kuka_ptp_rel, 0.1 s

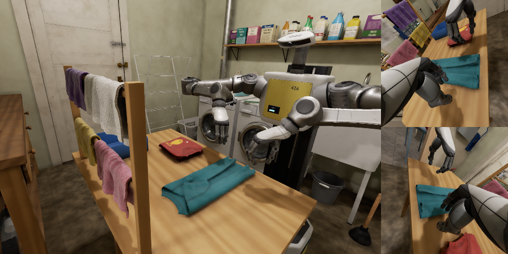R joints 62 65 -65 143 55 -62 47, 490 -100 912, 0 0 -100, 64 77 0, 37, tips 14 24 134, 25 77 136, 7 78 135, -11 78 132. L joints 72 70 -78 140 55 -51 48, 517 117 912, 0 0 -100, -66 75 0, 37, tips 14 -24 134, 25 -77 135, 6 -78 135, -11 -77 131. Torso joints 634. Base. Camera 1122 397 1252, -62 -71 -34, -76 65 4

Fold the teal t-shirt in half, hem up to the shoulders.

R: PTP_REL {A1 -0.70, A2 -0.91, A3 -0.30, A4 0.34, A5 -2.24, A6 -1.18, A7 2.11}
R: GRIP(39.3)
L: PTP_REL {A1 -1.35, A2 -1.24, A3 0.07, A4 0.71, A5 -3.48, A6 -1.82, A7 3.41}
L: GRIP(40.1)
